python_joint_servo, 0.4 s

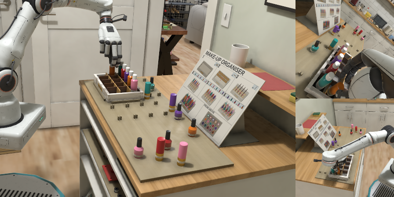R joints -59 30 72 -74 124 80, 453 419 129, -1 -2 -100, 44 -90 2, 32, tips 21 40 177, 34 93 178, 9 94 178, -14 60 83, -31 57 76. Torso joints 361. Camera 702 -1221 668, -3 92 -40, 99 7 8
arm.servo_j([-1.033, 0.522, 1.262, -1.295, 2.167, 1.400])
arm.gripper.move(0.032)
arm.move_thumb(0.021, 0.040, 0.177)
arm.move_index(0.034, 0.093, 0.178)
arm.move_middle(0.009, 0.094, 0.178)
arm.move_ring(-0.014, 0.060, 0.083)
arm.move_little(-0.031, 0.057, 0.076)
torso.move(0.361)

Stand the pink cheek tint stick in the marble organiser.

arm.servo_j([-0.916, 0.382, 1.377, -1.293, 2.084, 1.317])
arm.gripper.move(0.034)
arm.move_thumb(0.021, 0.039, 0.177)
arm.move_index(0.034, 0.094, 0.178)
arm.move_ring(-0.014, 0.057, 0.092)
arm.move_little(-0.031, 0.057, 0.081)
